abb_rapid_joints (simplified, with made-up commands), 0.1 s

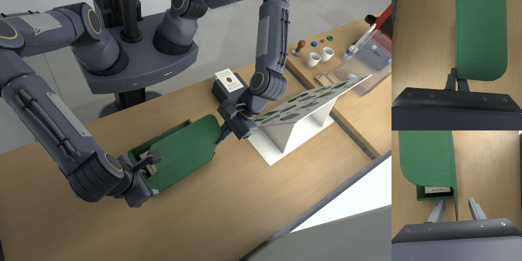R joints 27 50 38 67 -24 74 -86, 577 -214 190, -4 42 -91, 100 9 0, 54. L joints 3 48 25 78 -16 56 -66, 553 31 191, 1 -42 -91, -100 -1 0, 4. Torso joints 509. Base. Camera 766 -285 817, -37 37 -85, 51 85 15
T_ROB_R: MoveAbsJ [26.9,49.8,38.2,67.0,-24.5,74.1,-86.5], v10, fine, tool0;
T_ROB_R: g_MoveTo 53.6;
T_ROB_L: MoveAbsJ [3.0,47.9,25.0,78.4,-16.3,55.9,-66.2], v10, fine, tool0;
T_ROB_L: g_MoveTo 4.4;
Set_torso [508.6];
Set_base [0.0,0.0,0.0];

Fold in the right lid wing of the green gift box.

T_ROB_R: MoveAbsJ [28.4,50.8,37.9,62.6,-24.5,77.3,-90.0], v200, fine, tool0;
T_ROB_L: MoveAbsJ [2.9,48.0,24.9,78.3,-16.3,56.0,-66.2], v10, fine, tool0;
T_ROB_L: g_MoveTo 0.1;
